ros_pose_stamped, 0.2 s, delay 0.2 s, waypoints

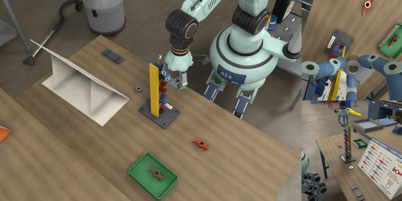R 428 -98 324, 1 0 -100, 99 -13 1, 24, tips 0 -19 146, 19 10 147, -17 9 147. Base. Camera 1076 217 1171, -49 -33 -80, -53 85 -2
pose: {position: {x: 0.4278, y: -0.0977, z: 0.3243}, orientation: {x: 0.752, y: 0.659, z: 0.003, w: 0.001}}
gripper: {position: 0.0241}
thumb: {thumb_x: 0.0000, thumb_y: -0.0185, thumb_z: 0.1457}
index: {index_x: 0.0194, index_y: 0.0105, index_z: 0.1468}
middle: {middle_x: -0.0172, middle_y: 0.0093, middle_z: 0.1465}
base: {forward: 0.0000, left: 0.0000, turn_left: 0.000}

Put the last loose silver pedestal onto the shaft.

pose: {position: {x: 0.4124, y: -0.1337, z: 0.4057}, orientation: {x: 0.751, y: 0.660, z: 0.001, w: -0.001}}
gripper: {position: 0.0095}
thumb: {thumb_x: 0.0000, thumb_y: -0.0102, thumb_z: 0.1420}
index: {index_x: 0.0038, index_y: 0.0030, index_z: 0.1394}
middle: {middle_x: -0.0019, middle_y: 0.0047, middle_z: 0.1396}
base: {forward: 0.0004, left: 0.0003, turn_left: 0.000}
